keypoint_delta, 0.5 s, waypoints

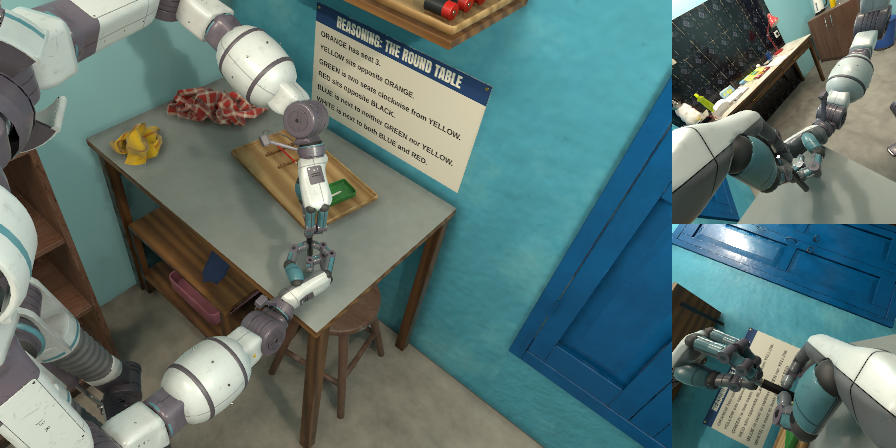R 19 1006 897, -6 -24 97, 100 -2 6, 0, tips 26 42 134, 27 68 136, 8 56 79. L 15 938 894, 1 100 0, -36 0 93, 0, tips 21 -52 153, 34 -77 155, 9 -64 153. Base. Camera 1110, 6 72 69, 100 -8 0

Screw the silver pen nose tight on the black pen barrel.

R501500500500499499500499499t503512494i502490494m500500500 L504500498516500499480500502t502493498i499505499m500502499 B500500500
